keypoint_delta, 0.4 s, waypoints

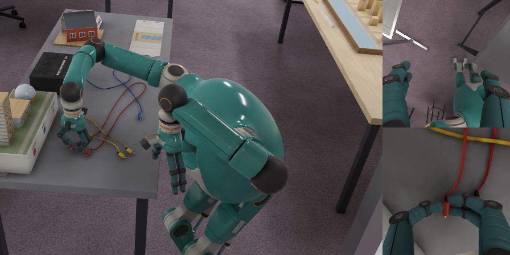R -320 1059 1317, 1 100 0, 95 0 -30, 5, tips 0 -12 128, 12 10 129, -12 10 129. L 12 830 959, 0 100 0, -48 0 88, 126, tips 0 75 145, 12 -74 147, -12 -74 147. Base. Camera 1951, 6 58 82, 100 -10 0

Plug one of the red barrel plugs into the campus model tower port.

R485470469507500506491500496t500516490i500485493m500485493 L500500500
